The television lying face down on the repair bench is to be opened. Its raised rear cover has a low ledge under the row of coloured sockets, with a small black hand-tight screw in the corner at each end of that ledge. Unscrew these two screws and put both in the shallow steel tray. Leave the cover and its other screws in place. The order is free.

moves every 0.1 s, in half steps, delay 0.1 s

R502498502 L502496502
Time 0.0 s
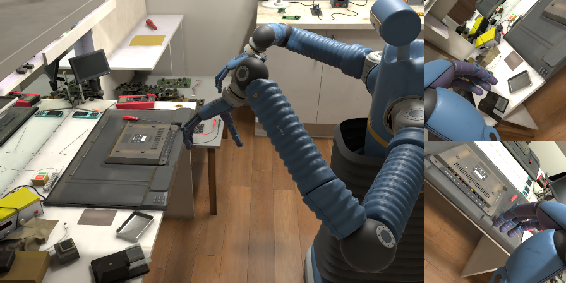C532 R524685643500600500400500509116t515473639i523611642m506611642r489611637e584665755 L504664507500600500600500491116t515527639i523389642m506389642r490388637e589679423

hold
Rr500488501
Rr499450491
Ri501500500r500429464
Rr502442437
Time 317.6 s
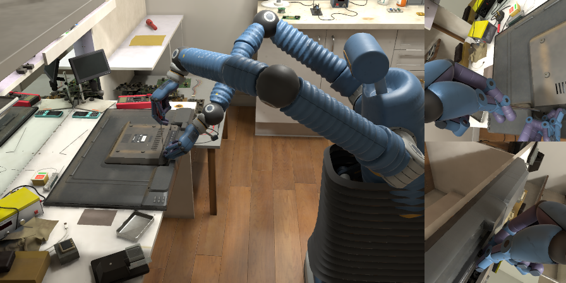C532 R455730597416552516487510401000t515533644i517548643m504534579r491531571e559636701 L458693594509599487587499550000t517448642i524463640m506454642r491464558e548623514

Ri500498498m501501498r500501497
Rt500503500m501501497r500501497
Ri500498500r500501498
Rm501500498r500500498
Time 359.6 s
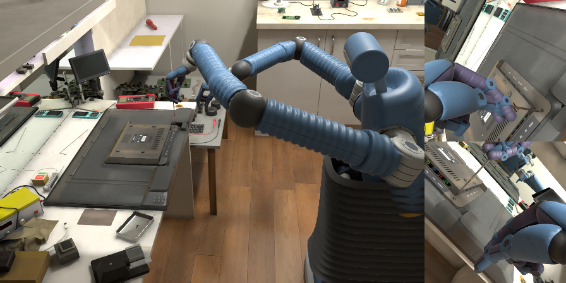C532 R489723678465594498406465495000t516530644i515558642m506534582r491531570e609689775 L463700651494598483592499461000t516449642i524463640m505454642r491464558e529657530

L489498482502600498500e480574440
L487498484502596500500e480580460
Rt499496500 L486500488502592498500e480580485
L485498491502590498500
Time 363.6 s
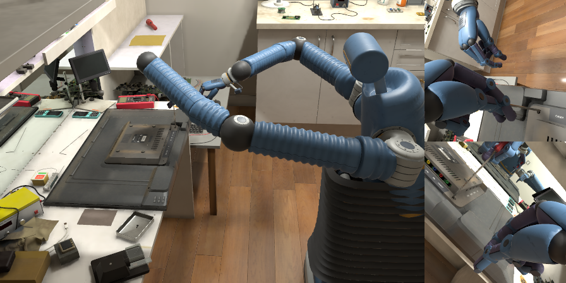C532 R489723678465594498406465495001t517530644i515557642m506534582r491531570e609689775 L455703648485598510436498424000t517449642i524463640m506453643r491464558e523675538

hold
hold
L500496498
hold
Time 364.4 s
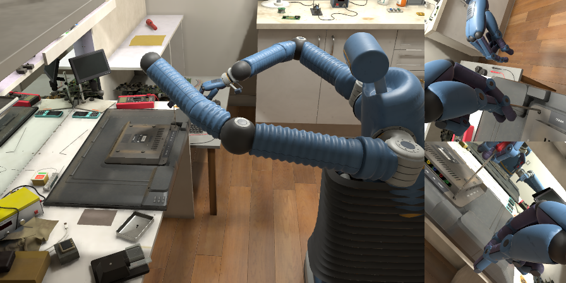C532 R489723678465594498406465495001t517530644i515557642m506534582r491531570e609689775 L455702648485598509440498420000t517449642i524463640m506453643r491464558e523674536

L500484500500514500500
L498490502500540500500
L493496507500560500500
L492500509500568500500e519502641
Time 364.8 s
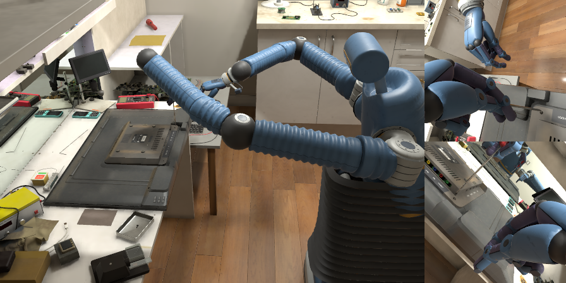C532 R489723678465594498406465495001t517530644i515557642m506534582r491531570e609689775 L453700649488598513423499437000t517449642i524463640m506453643r491464558e524675548

L497500508498554500500
L502494502498528502500
Rm499501500
L503494492
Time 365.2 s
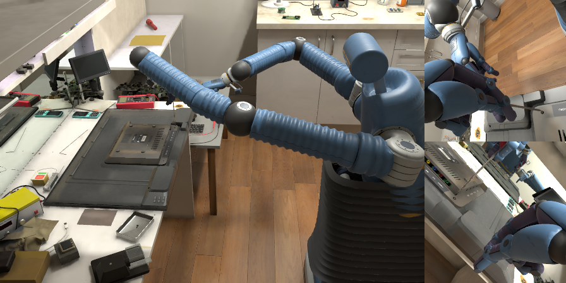C532 R489723678465594498406465495001t517530644i515557642m506534582r491531570e608689775 L453700650491599515409498458000t517449642i524463640m506453643r491464558e527674561

hold
hold
hold
hold
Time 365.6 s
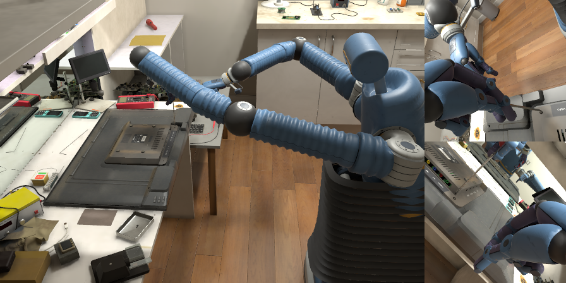C532 R489723679465594498406465495001t517530644i515558642m506534582r491531570e609690775 L453700651491599514409498458000t517449642i524463640m506453643r491464558e527674561

L503496496
hold
L502498498502500500500
L504500501504500501500
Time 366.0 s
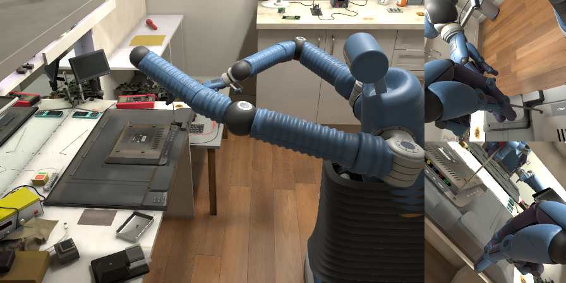C532 R489723678465594498406465495001t517530644i515558642m506534582r491531570e609689775 L453700651491598515409498458000t517449642i524463640m506453643r491464558e527674561

Rt498496500
hold
hold
hold
L502496498
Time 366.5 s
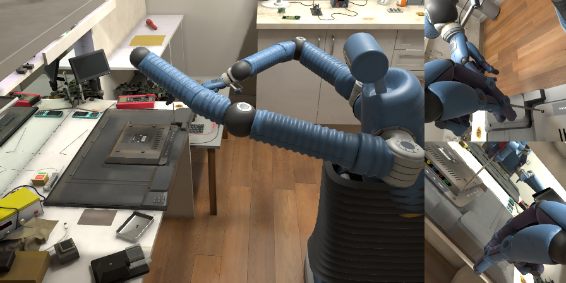C532 R489723678465594498406465495003t516528644i515557642m506534582r491531570e609689775 L453701651491598516410498457000t517449642i524463640m506453643r491464558e526674561

hold
hold
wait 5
L504496499
hold
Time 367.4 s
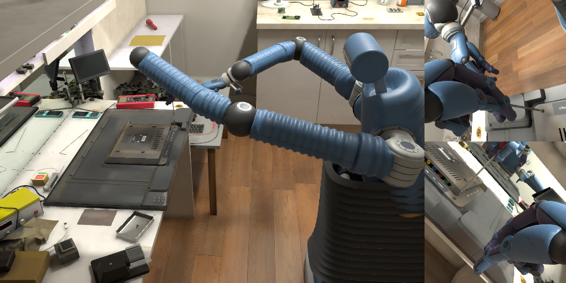C532 R489723678465594498406465495003t516528644i515558642m506534582r491531570e609689775 L452700651491598516410498457000t517449642i524463640m506453643r491464558e527674561

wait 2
Rm501500500 L503500496
L503502496
L503502496
L503502496
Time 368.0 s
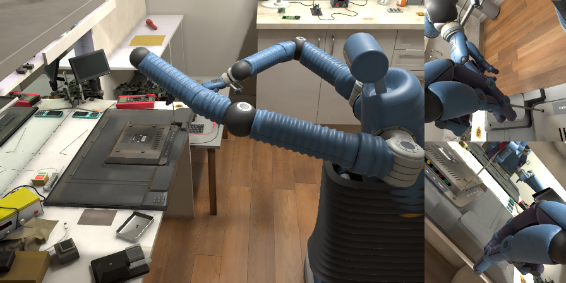C532 R489723678465594498406465495003t516528644i515557642m506534582r491531570e609690775 L452701651491598516409498457000t517449642i524463640m506453643r491464558e526675561

L505502497
L505502497502498500500
L505500495502488500500
Rm500501500 L505500493500476500500
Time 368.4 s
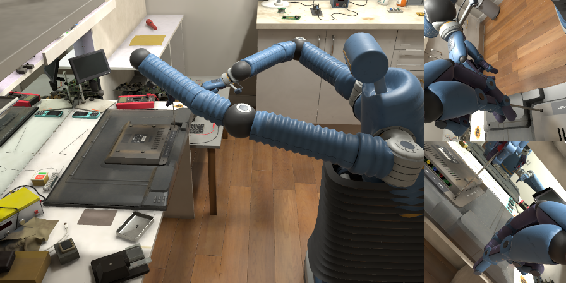C532 R489723678465594498406465495003t516528644i515557642m506534582r491531570e609689775 L452702651490598516410498456000t517449642i524463640m506453643r491464558e526676558

L508498491500464500500e490506448
L510498489502456500500e486504435
L510500489502448500500e490506425
Rt499498499 L510500491502448500500e495504430
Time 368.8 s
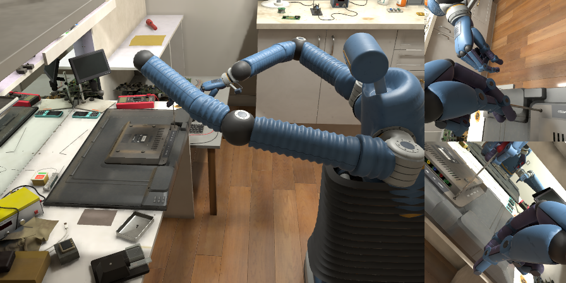C532 R489723678465594498406465495003t516528644i515557642m506534582r491531570e609689775 L453702650486598513425498434000t517449642i524463640m507453643r491464558e524675543

Rm500501501 L507500493502466498500
L505500497500486500500
L502500500500496500500
L502500498
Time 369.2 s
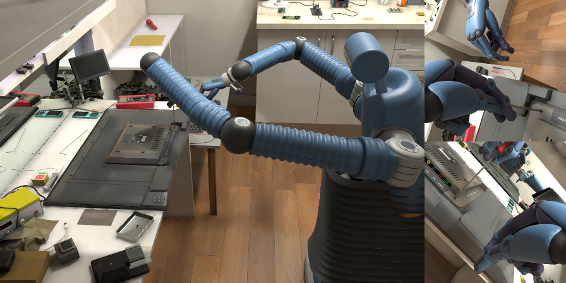C532 R489723678465594498406465495002t516530644i515557642m506535583r491531570e609689775 L454702649484598510440498420000t517449642i524463640m507453643r491464558e523675536

hold
Rt499496499 L505500495500478500500
L513500492500440500500e504484440
L520502491500412500500e511460421
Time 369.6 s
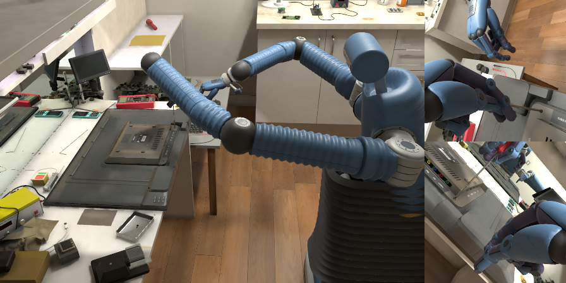C532 R489723678465594498406465495001t516530644i515557642m506535583r491531570e609690775 L454703648483598508450499414000t517449642i524463640m507453643r491464558e524673530

L521502493500406500500e519442436
Re496498497 L521502497500410500500e527422460
L520502501500412500500e533408487
R500494498 L520502503500412500500e536400514
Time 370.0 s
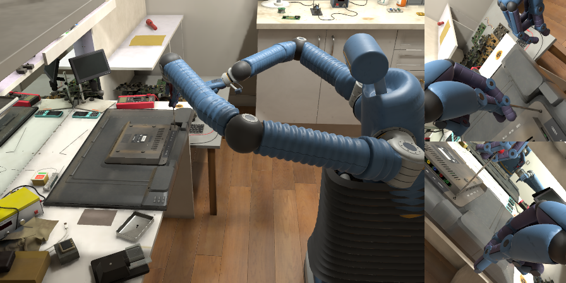C532 R489723678465594498406465495001t516530644i515557642m506535583r491531570e609689776 L458702647481598497512499401000t517449642i524463640m507453643r491464558e530656519

L517502505500414500500e540400539
L517502509500414498500t502476492m498522488
L516502511500412498500
L512502512498404498500e539432604
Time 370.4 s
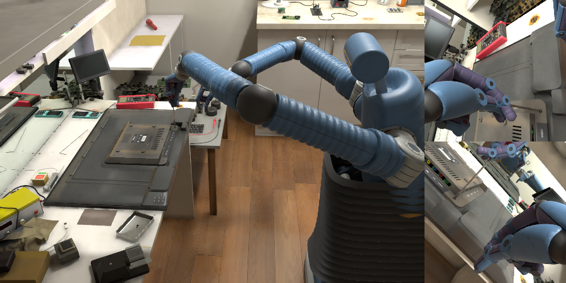C532 R489723678465594498406465495001t516530644i515557642m506535583r491531570e609689775 L462703649487598488567499426000t517448642i524463640m506453643r491464558e539635528

L510502514498396500500e525464616
L507502517498392500500
L503502519498392500500e501524626
L501502520498392500500e478568620
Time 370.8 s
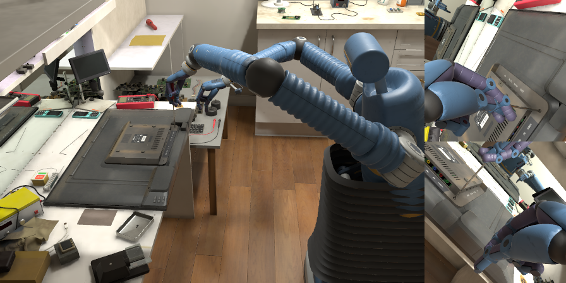C532 R489723679465594498406465495001t516530644i515557642m506535583r491531570e609689775 L463702652499599483599499489000t517448642i524463640m505453643r491464558e543630550

L497500518498392500500e455616612
R501496496 L491500515498392498500e455642614
L490500511498394498500e474636621
L493504507498404498500e504592624
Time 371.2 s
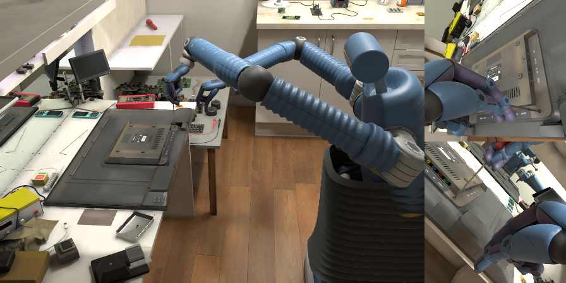C532 R489724678466594498406466495001t516530644i515557642m506535583r491531570e608689775 L462702656511599488579499561000t517448642i524463640m505453643r491464558e536653570

L495504505498422498500e534536623
R502494498 L500502502498454498500m499520489e536508591
hold
hold
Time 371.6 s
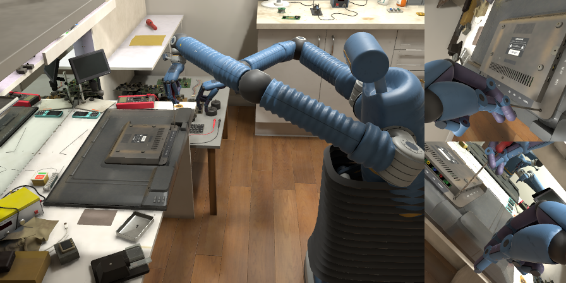C532 R489723679465594498406465495001t516530644i515557642m506535583r491531570e608689775 L461702658516599493544499590000t517448642i524463640m506453643r491464558e540654584

hold
R502496498
L504498499
Rt499496500 L504492499
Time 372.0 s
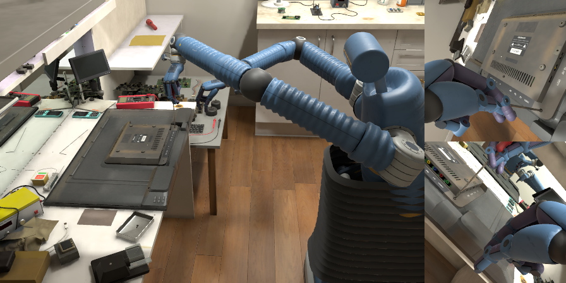C532 R489723678465594498406465495001t516530644i515557642m506535583r491531570e609689775 L461702658516598493544499590000t517448642i524463640m506453643r491464558e540654584

L504486499
L505480497e510506526
L507482495500520500500e499498494
L512490490500558500500e472498435
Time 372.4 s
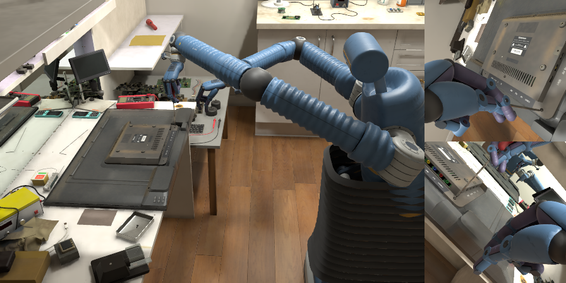C532 R489723678465594498406465495003t516528644i515557642m506535583r491531570e608689775 L461700658517598493545499589000t517448642i524463640m506453643r491464558e541652583

L515494484500586500500e455506395
L515496482502596500500e454514385
L513496484502598500500e464514389
L511496482500598500500e472514390
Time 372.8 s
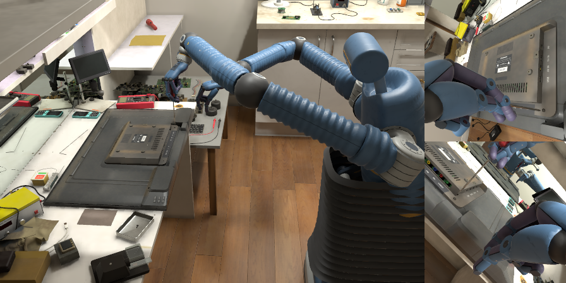C532 R489723678465594498406465495003t516528644i515557642m506535583r491531570e609689775 L463700655510598485588499548000t517448642i524463640m506453643r491464558e533652558

L510498479500596500500e471528396
Rt499498499 L506496479502596500500e472538398
L500498478502598498500e476546403
L495500479500598498500e480552414
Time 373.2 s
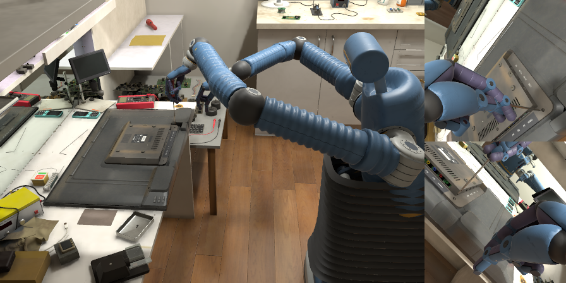C532 R489723678465594498406465495002t516529644i515557642m506535583r491531570e609689775 L464700651497598481598499480000t517448642i524463640m506453643r491464558e528657535

L493498481500596498500e482560426
L491500482502596498500e482568438
L487498484502596498500e483572455
L486496486502596498500e484574477
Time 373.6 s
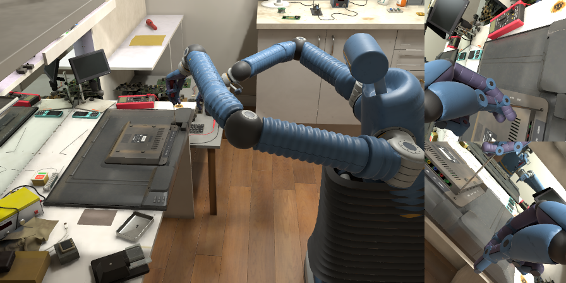C532 R489723678465594498406465495002t516530644i515557642m506535583r491531570e609689775 L462700648486598487562498422000t517448642i524463640m506453643r491464558e526668521

L484498489502594498500
L481500495502592498500
L482500497500592498500
L484500499500596500500e487542577
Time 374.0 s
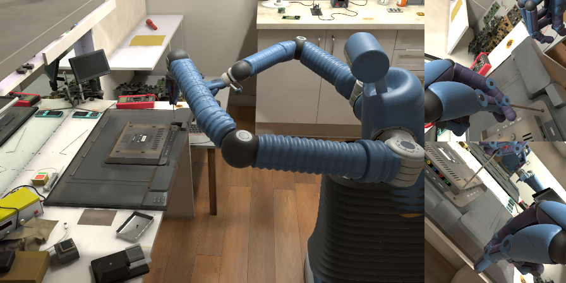C532 R489723678465594498406465495002t516530644i515557642m506535583r491531570e609689775 L458700647481598499501499400000t517448642i524463640m506453643r491464558e522682524

L483496503500598500500e496516595
Rm500500499 L485496506500598500500e500502622
L487496508500594500500e507494643
L490498511498588500500e521474652
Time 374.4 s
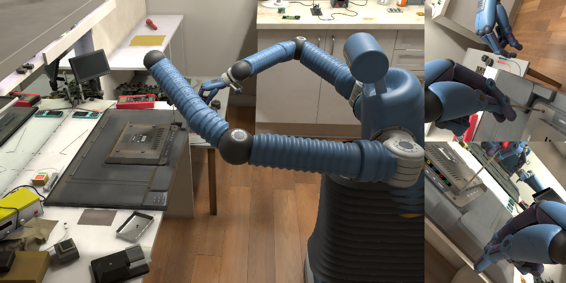C532 R489723678465594498406465495001t516530644i515557642m506535582r491531570e609689775 L454700649485598511436499423000t517448642i524463640m506453643r491464558e522683544

L494498511498580502500e533450657
L499494506498552502500e531458619
L502490498498522502500
hold
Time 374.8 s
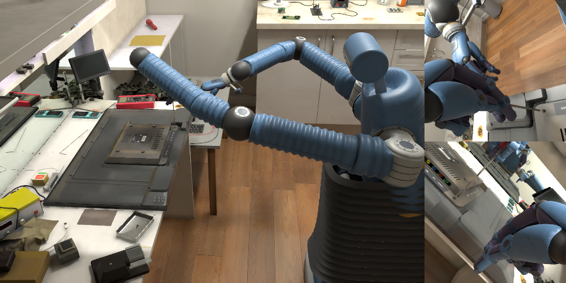C532 R489723679465594498406465495001t516530644i515557642m506535582r491531570e609689775 L453700651491598517408499460000t517448642i524463640m506453643r491464558e526676563

hold
R500494498
hold
hold
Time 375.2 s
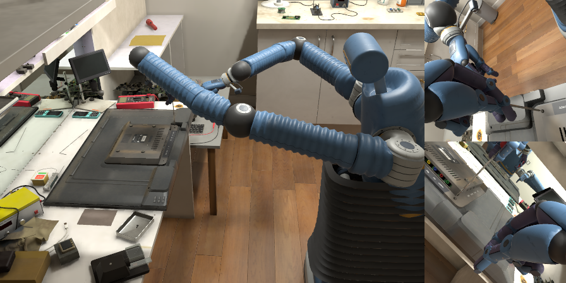C532 R489723678465594498406465495001t516530644i515557642m506535582r491531570e609689775 L453700651491598517408498461000t517448642i524463640m506453643r491464558e527676563

R502498498 L503496496
hold
L503498496
L503502494
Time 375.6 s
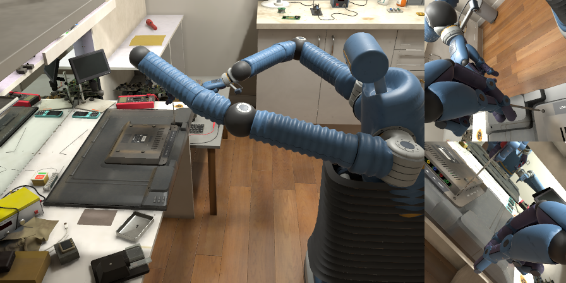C532 R489723678465594498406465495001t516530644i515557642m506535582r491531570e609689775 L452700651491598516408498461000t517448642i524463640m506453643r491464558e527676564

L503504494e504500515
L503504496e508496513
L505500497
L504500499
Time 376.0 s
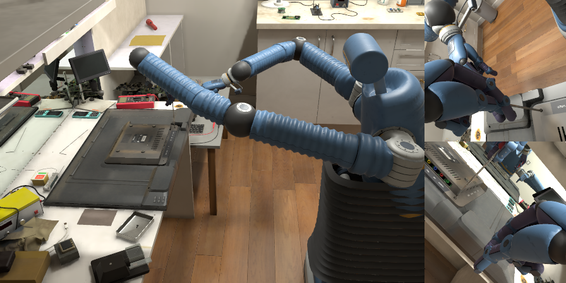C532 R489723678466594498406465495001t516530644i515557642m506535582r491531570e609689775 L452702651491598516408498460000t517448642i524463640m506453643r491464558e527675562

L505504497500494500500
L505504495500484500500
L506498491502472500500
L508498489502460500500
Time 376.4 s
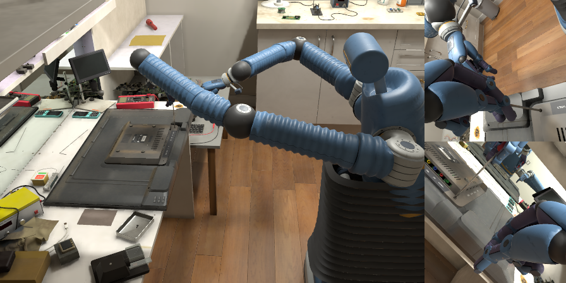C532 R489723678465594498406465495001t516530644i515557642m506535582r491531570e609689775 L452702651490598515411498454000t517448642i524463640m506453643r491464558e525676556

L510498488500452500500
R500496498 L510500489500446500500
L510500491502454500500
L507500495502474500500
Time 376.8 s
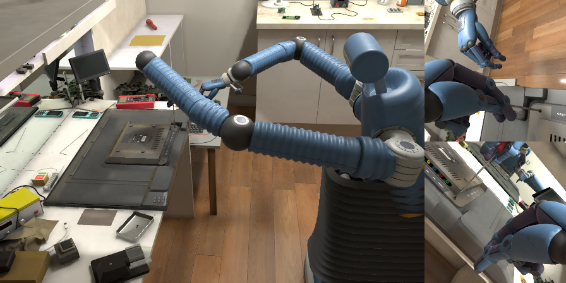C532 R489723678465594498406465495001t516530644i515557642m506535582r491531570e609689775 L454702649485598511432498427000t517447642i524463640m506453643r491464558e523678539

R502496498
hold
hold
L509500493498456500500e501496460
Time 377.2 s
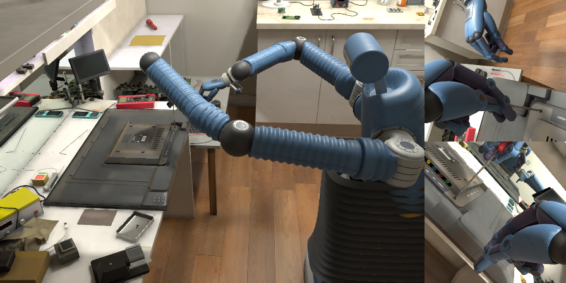C532 R489723678465594498406465495001t516530644i515557642m506535582r491531570e609689775 L454702649484598511437499422000t517448642i524463640m506453643r491464558e523678537

L516502490498414500500e506476416
L520502489500402500500e512456415
R500494498e498500500 L521502495502406500500e518440442
L520502501502410500500e522428467
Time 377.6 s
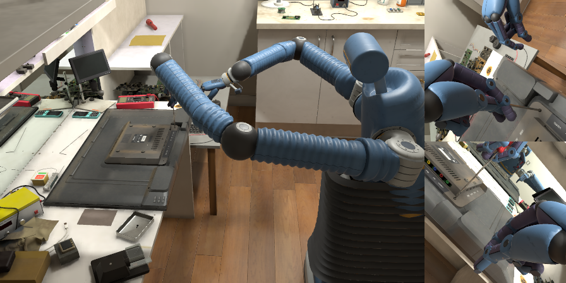C532 R489723678465594498406465495001t516530644i515557642m506535582r491531570e609689776 L457702647481598501486498401000t517447642i524463640m506453643r491464558e525668521

R500496498 L520502503500412500500e528414492
L519502505500414500500e530410517
L517502507500414500500e532410538
L515502509500414500500e531420556
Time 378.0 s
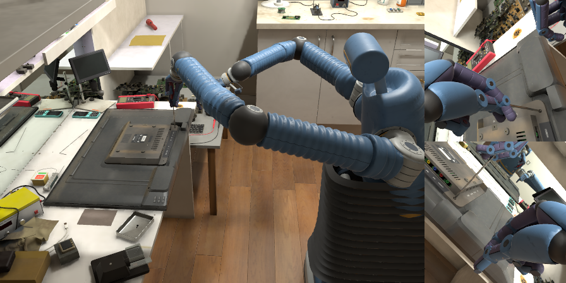C532 R489723678466594498406465495001t516530644i515557642m506535582r491531570e609689775 L460702648484598491547499412000t517447642i524463640m506453643r491464558e532649521

L514502512500408498500e531426582
L512502514500398498500e533434607
L509502518498394500500e532450627
L507502519498392500500e526476638
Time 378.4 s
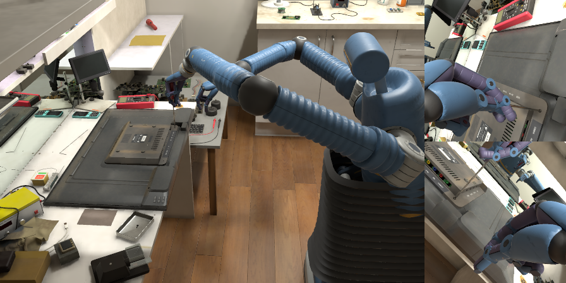C532 R489723678465594498406465495001t516530644i515557642m506535582r491531570e609689775 L463702650494599484592499460000t517447642i524463640m506453643r491464558e540634539

L503502521498392500500e510514635
R501496496 L499500520498390500500e482574623
L495500517500392498500e461618615
L489502514500392498500e464640618
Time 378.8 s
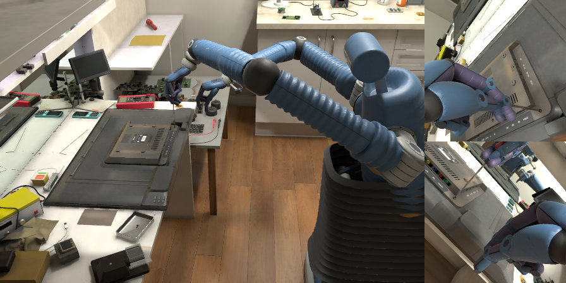C532 R489723678465594498406465495001t516530644i515557642m506535582r491531570e608689775 L463702655507598484594499535000t517447642i524463640m506453643r491464558e538643562

L490502511500400498500e488612622
L493504507498414498500e520562623
L495504505498434500500e540520614
L500502502500464500500
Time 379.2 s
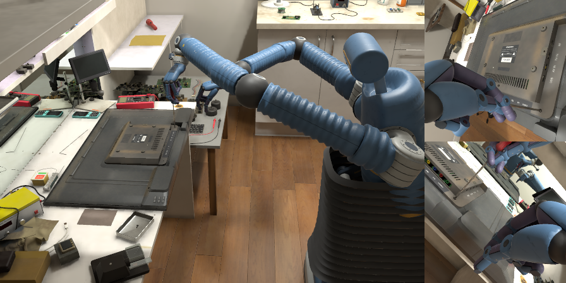C532 R489723678465594498406465495001t516530644i515557642m506535582r491531570e609689775 L461702657516598492552498585000t517447642i524463640m506453643r491464558e539655583

hold
hold
hold
L504496499
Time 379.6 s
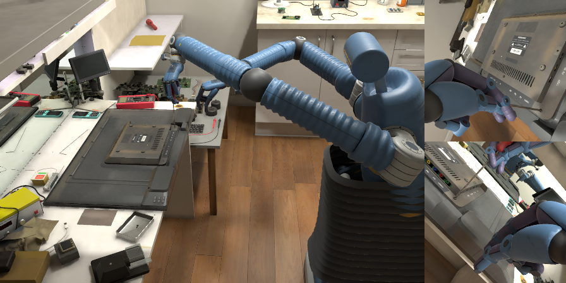C532 R489723678465594498406465495001t516530644i515557642m506535582r491531570e608689775 L461702658516598494544499590000t517447642i524463640m506453643r491464558e540654584

L504488499e508508528
L504482499e512504528
L505478497500504500500e509502520
L510486491500538500500e484498461
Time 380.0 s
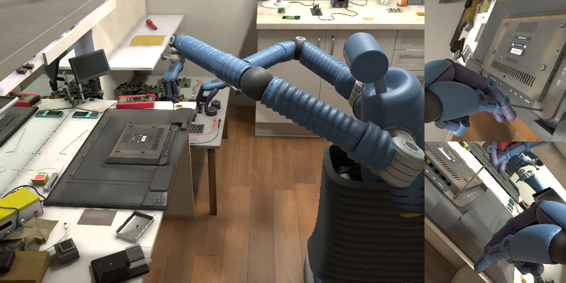C532 R489723678465594498406465495001t516530644i515557642m506535582r491531570e608689775 L461701658517598494544498590000t517447642i524463640m506453643r491464558e542652585

L514494486500574500500e459504408
L517498483500594500500e448518384
L515496484502596500500e454526387
L513494484502596500500
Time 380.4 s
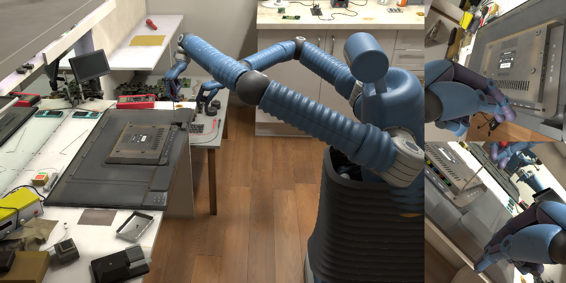C532 R489723678465594498406465495001t516530644i515557642m506535582r491531570e608689775 L463700655511598485583499556000t517447642i524463640m506453643r491464558e533652561

L511496482500596500500
L507496481500598500500
L501498480502598498500e480528399
L498500477502596498500e482540404
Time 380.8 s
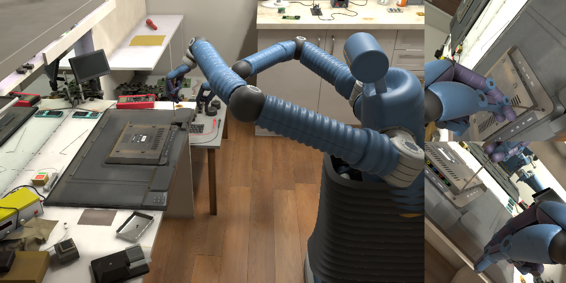C532 R489723678465594498406465495001t516530644i515557642m506535582r491531570e609689775 L464699652499598481599499489000t517447642i524463640m506453643r491464558e529655538

L495498479502596498500t503477492m498521489e482552416
R502496500 L493500481500596498500e481564432
L488498484500596498500e482570448
L486500486502596498500e481578466
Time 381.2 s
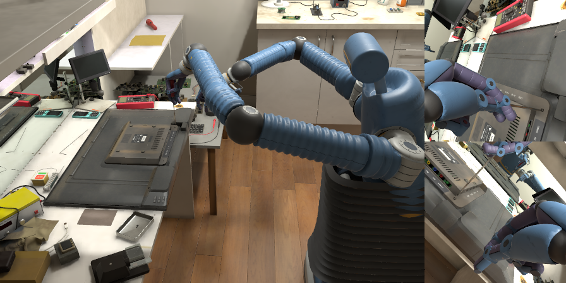C532 R489723678465594498406465495001t516530644i515557642m506535582r491531570e609689775 L462700648487598485570498428000t518447643i524463640m507453643r491464558e526665522

L484500487502594498500e482578487
L483500491502592498500
L483498495500592498500
L482498499500594498500
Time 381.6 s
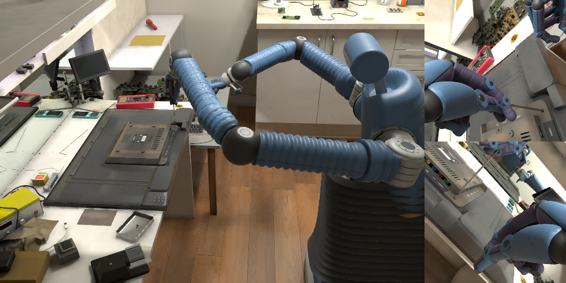C532 R489723678466594498406465495001t516530644i515557642m506535582r491531570e609689776 L458700647481598497510498400000t518447643i524463640m507453643r491464558e523679522

L484498501500598500500e492534584
L483500503500598500500e499512603
L485494506500596500500e505494627
L488498510498592500500e514486650
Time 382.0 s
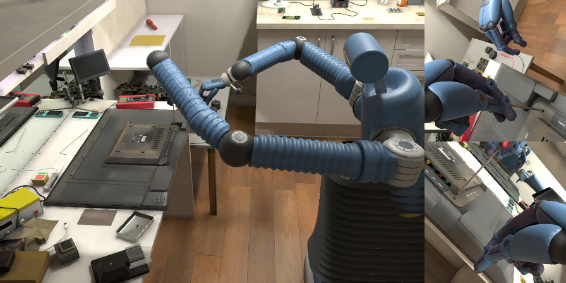C532 R489723679465594498406465495001t516530644i515557642m506535582r491531570e609689776 L454700648483598510444499417000t518446643i524463640m507453643r491464558e522683540

L490500512498586500500m498522488e528470663
L496496510498568502500e533460643
L502494502498536502500e526472589
hold
